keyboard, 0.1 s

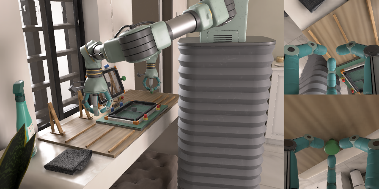R 48 473 1693, 0 100 0, 8 0 100, 34, tips 0 -25 133, 21 12 133, -22 13 132. L -184 361 976, 0 100 0, -90 0 44, 22, tips 0 19 133, 16 -10 133, -17 -10 133. Base. Camera 504, -1 28 96, 100 3 0

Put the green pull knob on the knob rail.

R> x3 thumb 0 2 0 index -2 -1 0 middle 2 -1 0
